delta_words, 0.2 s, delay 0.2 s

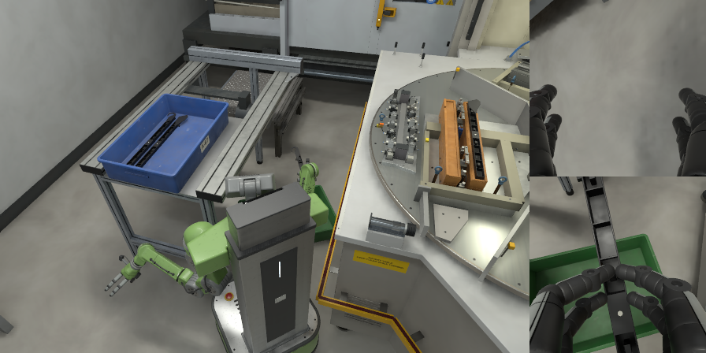R 182 1458 1549, 1 78 63, 100 -1 -1, 0, tips 18 -10 143, 18 6 142, -18 18 146, -18 -20 146. L -791 1593 957, -66 71 -25, 27 54 80, 126, tips 18 74 147, 18 -74 147, -18 -74 147, -18 74 147. Camera 1918, -3 68 73, 100 4 0

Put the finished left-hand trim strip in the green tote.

R down 10 near 1 open 1t500500500i500500500m500487496r500513495 L down 10
